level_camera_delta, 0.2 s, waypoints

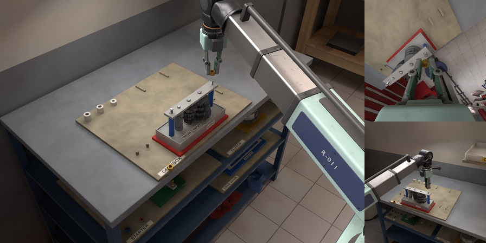R 101 621 959, 3 100 4, 98 -3 20, 16. Base. Camera 826, 1 66 75, 100 -1 0

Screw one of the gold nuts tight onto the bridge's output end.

R502508502500500500491 B499500500
